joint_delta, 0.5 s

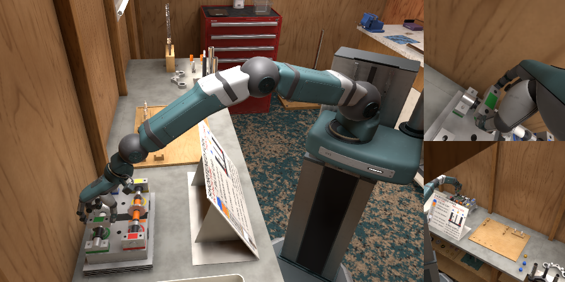R joints 42 65 57 20 14, 645 -490 167, 12 9 -99, 60 -80 -1, 36, tips 16 13 124, 15 84 125, 7 45 62. Torso joints 759. Base. Camera 975 65 846, -70 -42 -58, -53 85 2

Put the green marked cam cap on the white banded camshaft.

R491560418521504485t500507499i500492499m500500500 B500500500
